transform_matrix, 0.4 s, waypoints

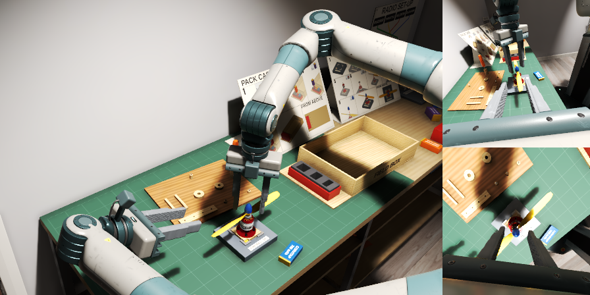R 542 -118 119, 0 0 -100, -100 -10 0, 56. L 646 49 183, -47 -80 -37, -86 51 0, 45. Base. Camera 392 681 835, 23 -80 -56, -95 -31 5
right matrix: 0.100 -0.995 0.000 0.542 -0.995 -0.100 0.003 -0.118 -0.003 0.000 -1.000 0.119; gripper: 0.056
left matrix: -0.187 -0.860 -0.474 0.646 -0.320 0.510 -0.799 0.049 0.929 0.002 -0.370 0.183; gripper: 0.045
base: 0.000 0.000 0.000

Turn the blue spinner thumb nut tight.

right matrix: 0.427 -0.903 0.048 0.507 -0.897 -0.430 -0.105 -0.126 0.116 0.002 -0.993 0.186
left matrix: -0.187 -0.861 -0.474 0.646 -0.321 0.509 -0.798 0.049 0.928 0.003 -0.371 0.183
